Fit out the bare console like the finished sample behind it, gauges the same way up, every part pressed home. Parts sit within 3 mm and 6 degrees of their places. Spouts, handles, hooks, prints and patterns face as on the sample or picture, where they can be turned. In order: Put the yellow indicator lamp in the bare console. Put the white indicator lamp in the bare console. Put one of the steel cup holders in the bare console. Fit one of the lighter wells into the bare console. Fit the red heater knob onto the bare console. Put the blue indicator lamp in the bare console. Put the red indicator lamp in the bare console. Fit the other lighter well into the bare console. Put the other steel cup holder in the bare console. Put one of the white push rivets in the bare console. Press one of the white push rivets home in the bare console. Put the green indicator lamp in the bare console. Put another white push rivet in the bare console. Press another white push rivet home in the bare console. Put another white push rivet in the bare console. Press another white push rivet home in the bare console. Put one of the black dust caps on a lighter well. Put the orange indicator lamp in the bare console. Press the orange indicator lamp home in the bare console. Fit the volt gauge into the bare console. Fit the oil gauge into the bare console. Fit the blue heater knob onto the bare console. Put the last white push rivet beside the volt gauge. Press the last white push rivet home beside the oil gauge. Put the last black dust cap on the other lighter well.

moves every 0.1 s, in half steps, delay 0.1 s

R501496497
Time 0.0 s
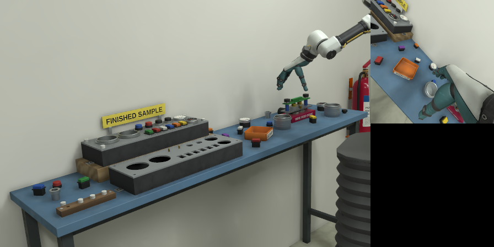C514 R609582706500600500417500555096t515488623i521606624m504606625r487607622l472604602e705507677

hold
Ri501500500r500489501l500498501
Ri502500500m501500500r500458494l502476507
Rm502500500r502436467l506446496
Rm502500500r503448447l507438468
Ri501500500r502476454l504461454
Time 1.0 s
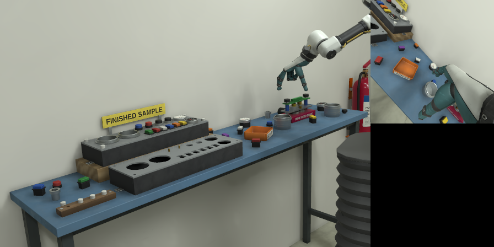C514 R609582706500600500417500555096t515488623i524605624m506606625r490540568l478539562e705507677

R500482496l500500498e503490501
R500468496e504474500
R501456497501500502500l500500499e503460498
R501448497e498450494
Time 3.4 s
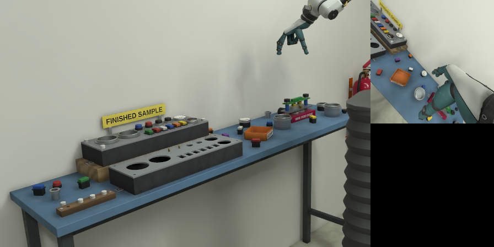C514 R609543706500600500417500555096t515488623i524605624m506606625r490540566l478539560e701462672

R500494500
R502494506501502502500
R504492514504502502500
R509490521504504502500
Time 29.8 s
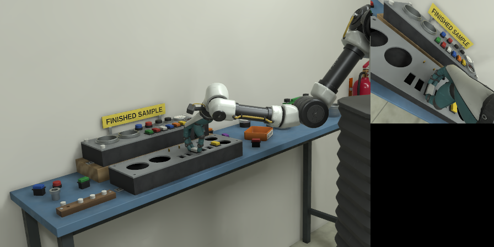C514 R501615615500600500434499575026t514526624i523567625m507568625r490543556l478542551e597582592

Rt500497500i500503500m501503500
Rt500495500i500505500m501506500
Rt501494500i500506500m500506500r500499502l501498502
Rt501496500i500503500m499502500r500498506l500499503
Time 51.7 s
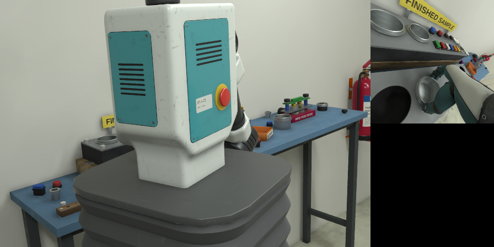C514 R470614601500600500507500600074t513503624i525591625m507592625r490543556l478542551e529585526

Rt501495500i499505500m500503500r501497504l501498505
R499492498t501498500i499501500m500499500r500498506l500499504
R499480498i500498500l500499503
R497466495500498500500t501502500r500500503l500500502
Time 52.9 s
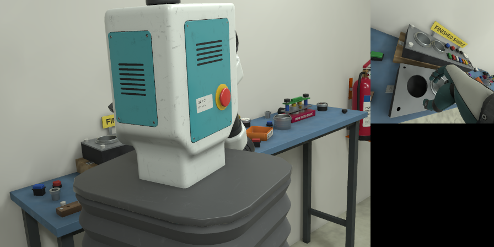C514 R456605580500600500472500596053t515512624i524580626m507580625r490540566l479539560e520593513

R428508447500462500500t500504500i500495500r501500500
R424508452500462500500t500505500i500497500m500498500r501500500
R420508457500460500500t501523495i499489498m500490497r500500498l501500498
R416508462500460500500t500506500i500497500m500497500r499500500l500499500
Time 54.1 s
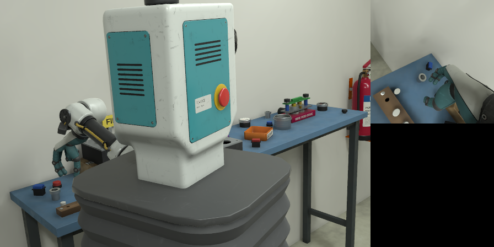C514 R398613561501600500409501542041t515519625i524575625m506575625r490540566l478539560e473587500

R460524500501488502500
R483520499499496503500
hold
R502500499500500500500
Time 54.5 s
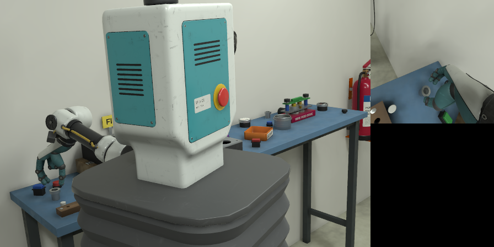C514 R390619561500600500406500533041t515519625i524575625m506575625r490540566l478539560e470585502

hold
hold
R501504497
R502512496
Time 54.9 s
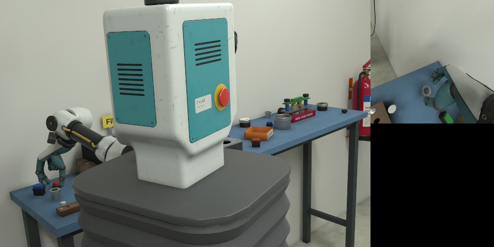C514 R390619561500600500406500533041t515519625i524575625m506575625r490540566l478539560e470585502

R502520496
R501522497
R501518497
R501510497
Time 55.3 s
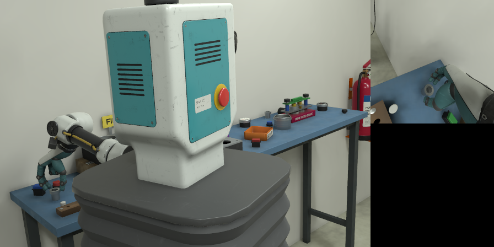C514 R390624561500600500406500533041t515519625i524575625m506575625r490540566l478539560e471585502

R501504497
hold
hold
Rt500508500i500494500m500494500
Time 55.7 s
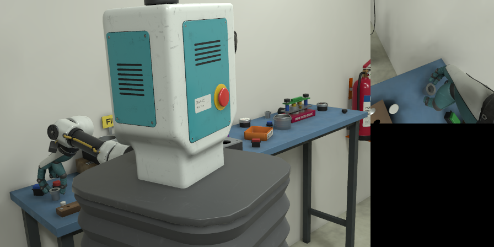C514 R390625561500600500406500533041t515519625i524575625m506575625r490540566l478539560e471585502

Rt500513500i500488500m500488500
Rt500509500i500488500m500488500
Rt500506500i500495500m500495500
Rt500507498i499499499m500498499
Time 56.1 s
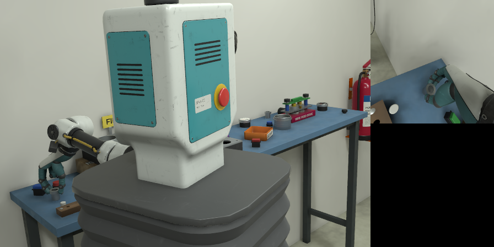C514 R390625561500600500406500533026t515525625i524565626m506566626r490540566l478539560e471585502

Rt501516495i499497498m500496497r500500498l501501498
R501498497t502523492i498492497m499491495r500500497
Rt502522492i498490497m499489495l501501497
Rt501520493i498489497m499488495r500500497
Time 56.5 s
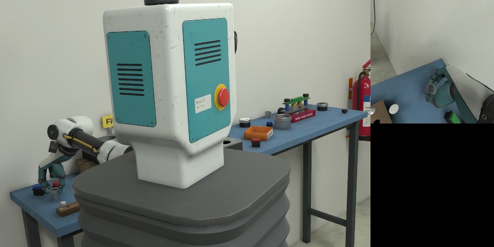C514 R390625561500600500406500533023t516529624i524567625m506568625r490540564l479540558e471585502

Rt501520494m500488496r500500497l501500498
Rl500500498
Ri499489497r500500497l500500498
hold
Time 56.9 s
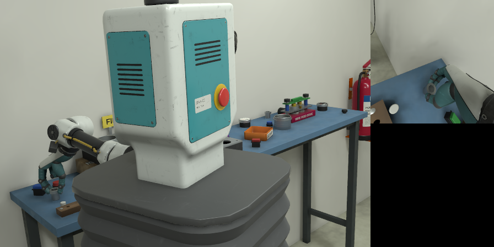C514 R390625561500600500406500533023t516528624i523566625m506567625r490540561l479540555e471585502

R501494497t501521493r500501497l500501498
R501480497
R502462499
R509434503500504500500r500501498l500501498
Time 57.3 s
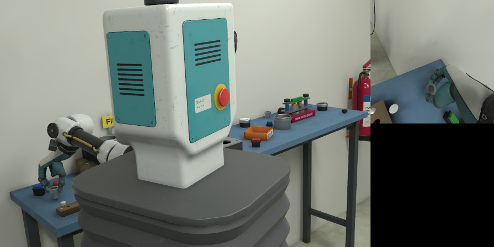C514 R390622561500600500406500533023t515528624i524566625m506567625r490541558l478541553e471585502

R518416510500508500500
R530418516500514500500
R541430526500520500500r500501499
R554444536502526499500
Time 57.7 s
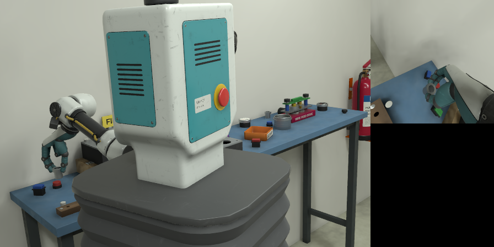C514 R396605565500600500410500543023t515528624i524566625m506567625r490542556l478542551e472585505

R566460543500532500500
R574474548500536500500
R576486551499538498500
R579494552499538498500
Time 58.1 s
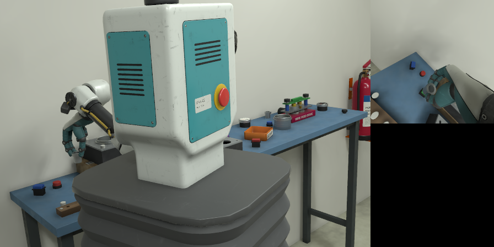C514 R412599576500600500424500565023t515528624i524566625m506567625r490542556l478542551e480587511

R578498550502538499500
R575498549502538499500
R575498549500538500500
R578498550500538500500
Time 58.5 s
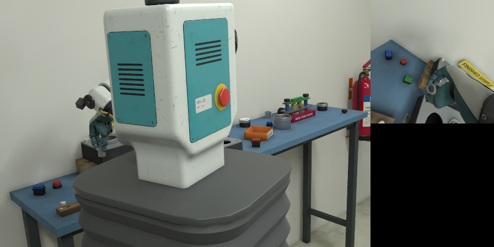C514 R429600588500600500446500584023t515528624i524566625m506567625r490542556l478542551e493588519

R578500550502538499500
R578500550502538499500
R577498553500538500500
R576498551499538498500
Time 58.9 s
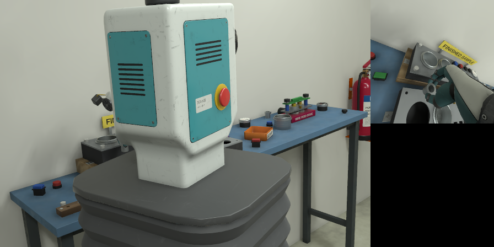C514 R446600600499600500473500596023t515528624i524566625m506567625r490542556l478542551e507586527

R576498551499538498500
R578498550502538499500
R578498550502538499500
R575498549500538500500
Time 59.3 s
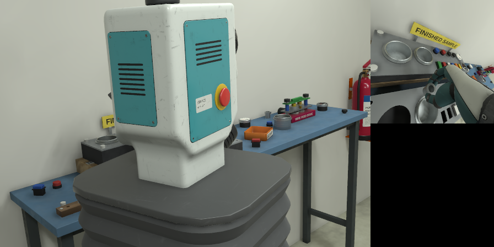C514 R463601612500600500502500600023t515528624i524566625m506567625r490542556l478542551e518580535

R575500549500538500500
R576500551502538499500
R576500551502538499500
R576502551500538500500
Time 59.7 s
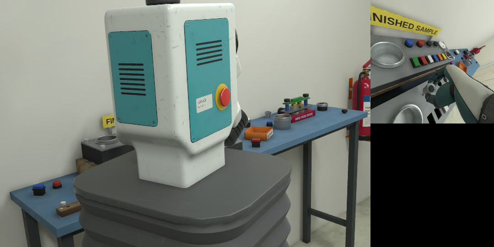C514 R480602624500600500531500595023t515528624i524566625m506567625r490542556l478542551e525574541

R575506549500538500500
R566514543502534499500
R553520535501528497500
R531522518501516497500
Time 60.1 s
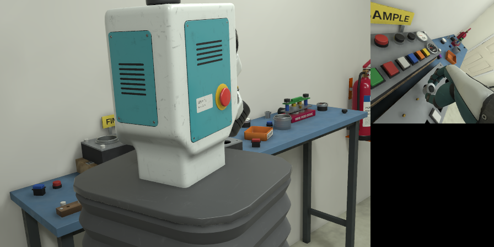C514 R494605634500600500554500584023t515528624i524566625m506567625r490542556l478542551e525569545

R512520504502506499500
R502508499
R501500497
R501496497500500500500
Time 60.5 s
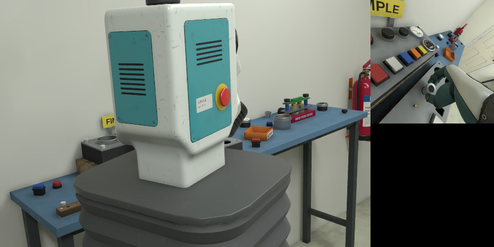C514 R496609635500600500556500583023t515528624i524566625m506567625r490542556l478542551e524570545

hold
R499496498
R499500498
R497504499
R497506499
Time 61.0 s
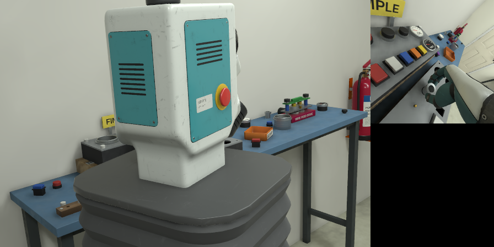C514 R496610636500600500556500583023t515528624i524566625m506567625r490542556l478542551e523570545

R499504498
R501502497
hold
hold
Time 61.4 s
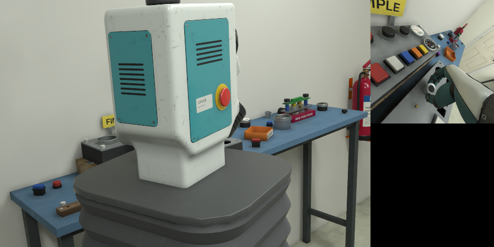C514 R496610636500600500556500583023t515528624i524566625m506567625r490542556l478542551e523570545

R501498497t502531488i498485495m499483493
Rt502530489m499484494
Rt500510497i499495499m500495498
Rt500499500i500502500m501502500
Rt500497500i500504500m501504500
Rt500495500i500506500m500505500
Rt500494500i500506500m500505500r500500503l500499501
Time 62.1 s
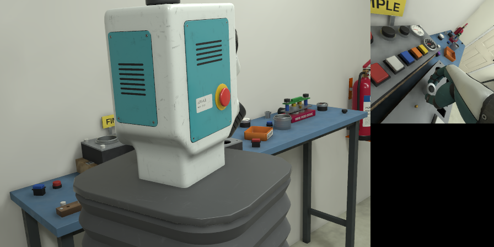C514 R496610636500600500556500583028t515526624i524568625m506570625r490542556l478542551e523570545

Ri500503500m500502500r500499504l501498505
Rt500498500r500498507l500499504
R498492497l500499503
R498482497r500500504l500500502
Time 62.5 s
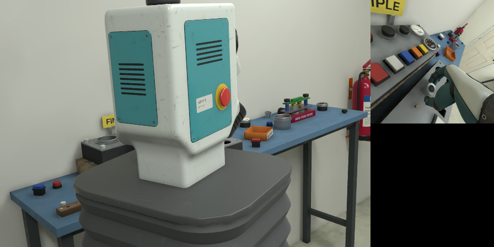C514 R496611636500600500556500583037t515521624i524572625m506573625r490541562l478540555e523570545

R501472497r500500502
R503470498r500500502l501500502
R503476498r500500502
R501484497l500500502
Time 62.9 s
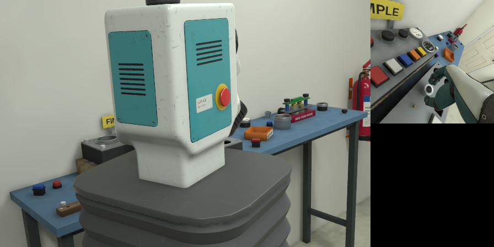C514 R496606636500600500556500583036t515521624i524572625m506573625r490540565l479540557e524569546

hold
hold
Rt500506500i500495500m500494500l501499501
Rt500512500i500489500m500488500
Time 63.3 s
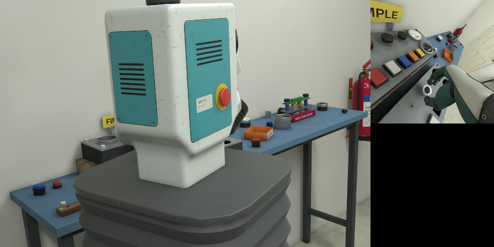C514 R496605636500600500556500583035t515522624i524572625m506572625r490541566l478539559e525569546

Rt500512500i500489500m500488500
Rt500510500i500489500
Rt501510497i499495499m500495498r500500499l500500499
Rt500502500i500497500m500497500r499500500l500501500
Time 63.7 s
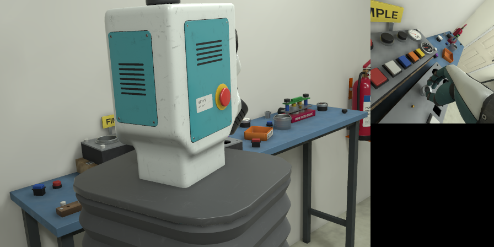C514 R496605636500600500556500583009t515535624i524559625m506560625r490541566l479539559e525569546

Rt501511496i499495498m500494498r500500499l500500499
Rt503523489i498488495m499488494r500500497l500500498
Rt500501500i499499500m500499500r500499500l500500501
Rt501507497i499496499m500496499r500500499l500500499
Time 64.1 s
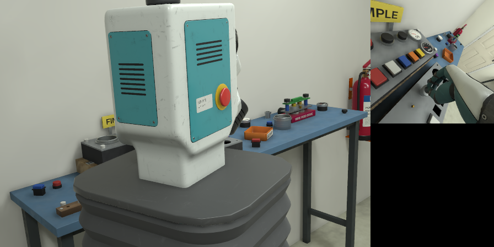C514 R496605636500600500556500583000t516545621i523555624m506553623r490540564l479539559e525569546

Rt499490504i500505502m500505503r500500502l500500502
Rt499495502i500502501m500502501r500501499l500500499
R501498497t499492503i501502501m500504502r500500502l500500501
R501504497r500500501
R501512497
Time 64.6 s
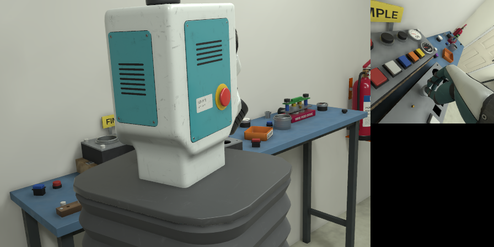C514 R496605636500600500556500583003t515538623i523557625m506556625r490540565l478539559e524569546

R500514496
R498516494
R497522492m500501500
R497530492t500499501i500501501
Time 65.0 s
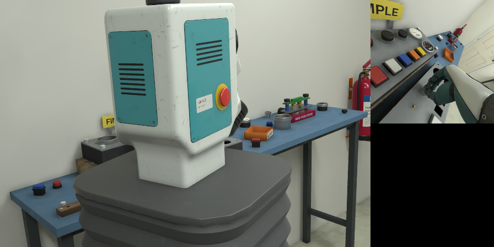C514 R496607635500600501556499583005t515537624i524557625m506557625r490540566l478539559e524570545

R498536494
R498538494
hold
R500524493m501501501
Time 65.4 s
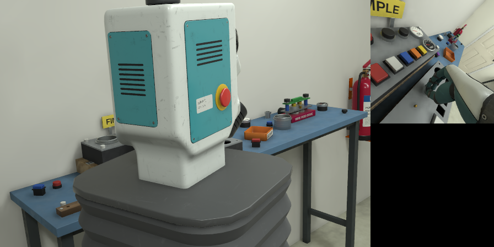C514 R496610635500600502556499583004t515537624i524557625m506557624r490540566l478539559e523571544

Rt500498500
Rt499497500m501501502
R500520493m500502502
R500528493t499497501i500502500
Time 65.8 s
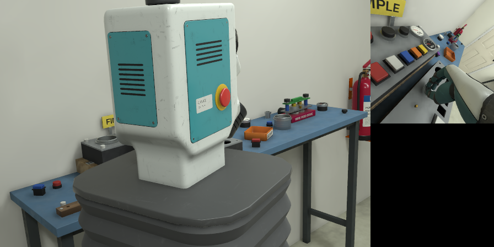C514 R496610636500600502556499583004t516537624i524557625m507556624r490540566l478539559e523571544

R499534491
R499538491m500503502
R500532493t499497501
Rt499497501
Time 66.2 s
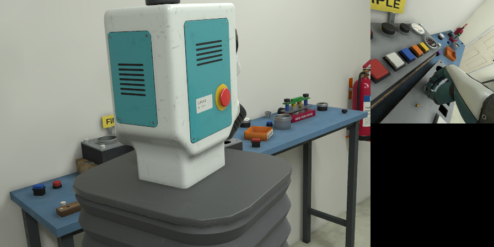C514 R496613635500600502556499583005t515537624i524558625m506557625r490540566l478539559e523571544

hold
Rt499496501
Ri500500501
R501530494t499495501
R501516497
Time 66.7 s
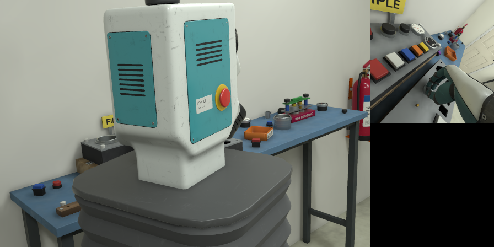C514 R496613635500600502556499583005t515537624i524557626m506557625r490540566l478539559e523571544

R499498498i500501500
R494466494
R484436489500496500500t499493501i500508500m500508501
R455430472500486500500t500488500i500515500m500514500
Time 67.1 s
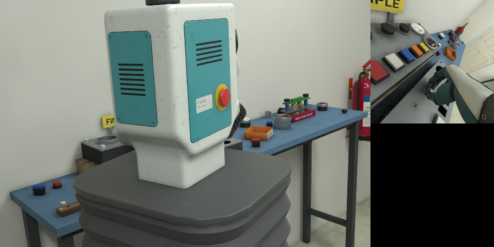C514 R495609636500600500556500583010t514533625i523558626m506559626r490540566l478539559e524570545

R428446456500478500500i500513500m500512499
R411466448500474500500t501493499
R404480448500472500500
R400488448500472500500
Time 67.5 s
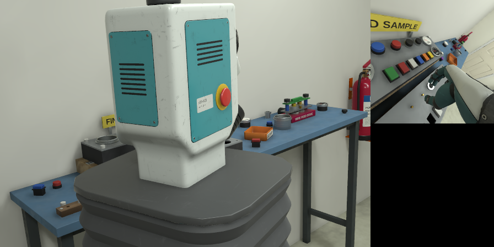C514 R479599626500600500541500591034t515522625i523571626m506572626r490540566l478539559e517574542

R399492451500470500500
R398494449500468500500
R401492450500470500500
R401492450500468500500
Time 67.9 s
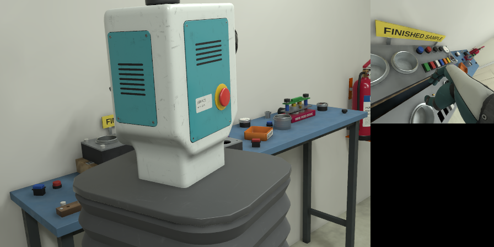C514 R457598615500600500519500598035t515522624i523572626m506572625r490540566l478539559e501580534

R399492451500468500500
R397494452500466500500
R399492454500466500500
R400492455499466503500
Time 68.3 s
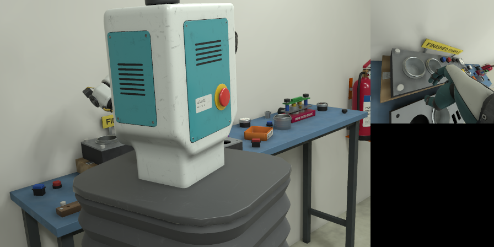C514 R435597605501600500494500600035t515522624i523572626m506572625r490540566l478539559e484581525

R401492457499466503500
R398494456500464500500
R397494459500464500500
R402500463501464502500
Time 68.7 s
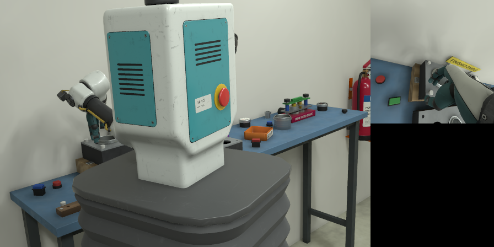C514 R412596596501600500468500595035t515522624i523572626m506572625r490540566l478539559e469577519

R406510465501464502500
R416526469501468502500
R429540475501472502500
R445560481498478501500
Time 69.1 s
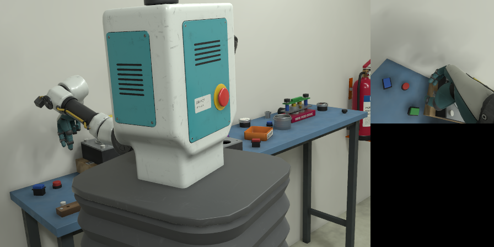C514 R392600589501600500444500583035t515522624i523572626m506572625r490540566l478539559e461572515

R458572487498484501500
R475574490501490502500
R487570494501494502500
R498550497
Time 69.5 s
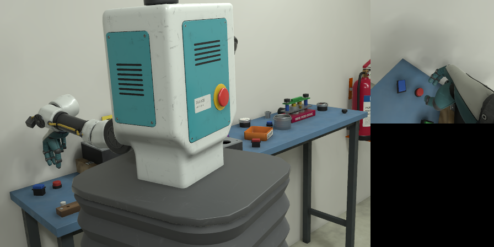C514 R383616587501600500435501576035t515522624i523572626m506572625r490540566l478539559e459571515

R501528497
R502512499
hold
hold
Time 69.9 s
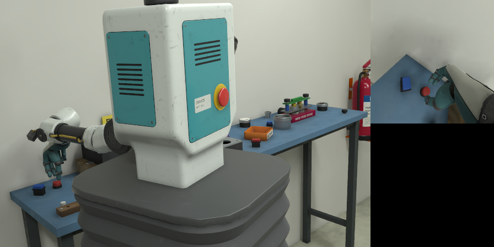C514 R383623587500600500435500576035t515522624i523572626m506572625r490540566l478539559e459571515

hold
hold
hold
R502496496
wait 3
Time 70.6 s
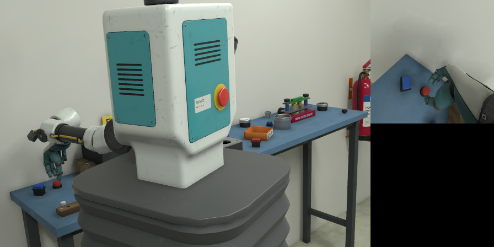C514 R383622586500600500435500576035t515522624i523572626m506572625r490540566l478539559e459571515

R501502497
R502512496
R502520496
R502522496
R501516497
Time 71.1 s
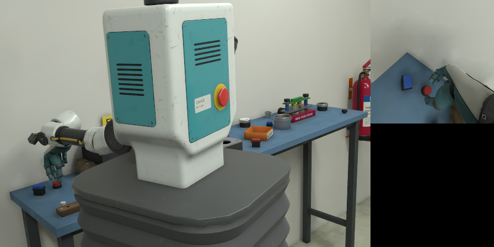C514 R384626586500600500435500576035t515522624i523572626m506572625r490540566l478539559e459571515

R501510497
hold
hold
Rt500506500i500493500m500494500
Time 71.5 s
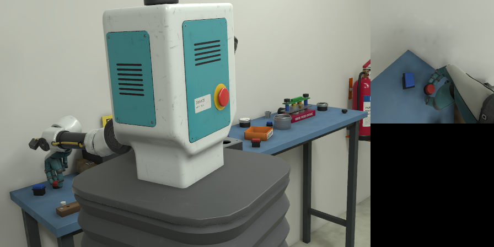C514 R383629586500600500435500576035t515522624i523572626m506572625r490540566l478539559e459571515

Rt500512500i500488500m500488500
R501498497t500502500i500498500m500499500
Rt501509498i500496498m500496498r500500499l501500499
Rt502516495i499494497m499494497r500500497l501500497
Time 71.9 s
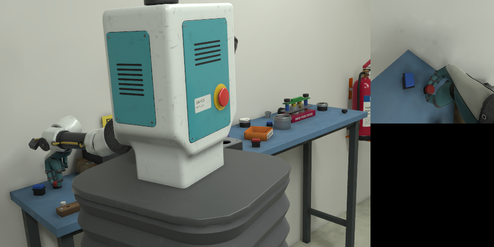C514 R383629586500600500435500576023t515528625i524565626m507566626r490540566l478539559e459571515

Rt502522493i499489497m499489496
Rr500500497
Rr500500497l501500498
Ri498490497l501501498
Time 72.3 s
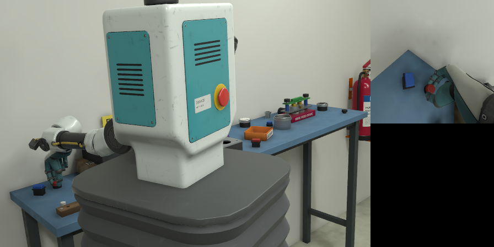C514 R383629586500600500435500576018t515531624i524564625m506565625r490540563l479539556e459571515

Rt502518494r500500497l500501498
Rr500500497l500500498
R501494497
R501480497r500501497l500501498
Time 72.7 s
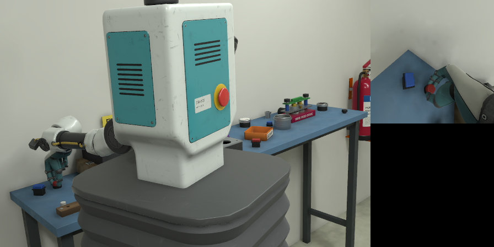C514 R383629586500600500435500576018t515531624i524564625m506565625r491540559l479540554e459571515

R503462498
R506434498
R513410501500504500500t501518494r499501499l500501499
R524400508500508500500
